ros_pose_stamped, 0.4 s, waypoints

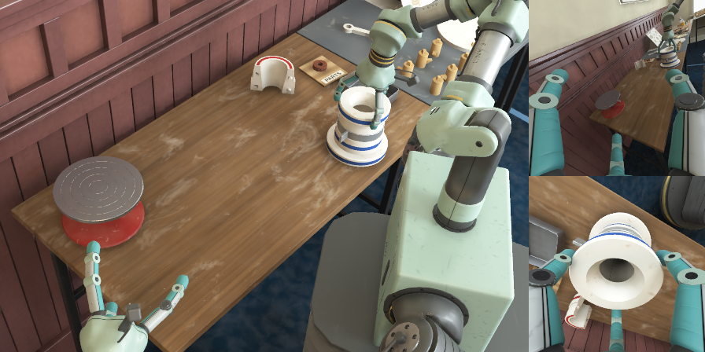R 187 -585 143, 10 -7 -99, 54 84 -1, 121, tips 0 -71 148, 59 33 147, -59 33 147. L 496 196 347, 15 -99 -7, -98 -16 10, 142, tips 0 82 147, 71 -41 147, -71 -41 147. Base. Camera 212 762 1231, 11 -69 -72, -97 -22 6
right_pose: {position: {x: 0.1865, y: -0.5847, z: 0.1433}, orientation: {x: 0.283, y: 0.957, z: -0.021, w: 0.056}}
right_gripper: {position: 0.1214}
right_thumb: {thumb_x: 0.0000, thumb_y: -0.0708, thumb_z: 0.1477}
right_index: {index_x: 0.0586, index_y: 0.0329, index_z: 0.1472}
right_middle: {middle_x: -0.0594, middle_y: 0.0335, middle_z: 0.1471}
left_pose: {position: {x: 0.4961, y: 0.1962, z: 0.3467}, orientation: {x: 0.579, y: -0.448, z: 0.493, w: 0.471}}
left_gripper: {position: 0.1421}
left_thumb: {thumb_x: 0.0000, thumb_y: 0.0820, thumb_z: 0.1466}
left_index: {index_x: 0.0711, index_y: -0.0410, index_z: 0.1465}
left_middle: {middle_x: -0.0711, middle_y: -0.0410, middle_z: 0.1465}
base: {forward: 0.0000, left: 0.0000, turn_left: 0.000}

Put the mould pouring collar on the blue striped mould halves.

right_pose: {position: {x: 0.1864, y: -0.5843, z: 0.1418}, orientation: {x: 0.283, y: 0.957, z: -0.022, w: 0.056}}
right_gripper: {position: 0.1297}
right_thumb: {thumb_x: 0.0000, thumb_y: -0.0760, thumb_z: 0.1473}
right_index: {index_x: 0.0628, index_y: 0.0356, index_z: 0.1473}
right_middle: {middle_x: -0.0634, middle_y: 0.0362, middle_z: 0.1470}
left_pose: {position: {x: 0.4960, y: 0.1966, z: 0.3466}, orientation: {x: 0.578, y: -0.448, z: 0.493, w: 0.471}}
base: {forward: 0.0001, left: 0.0000, turn_left: 0.000}
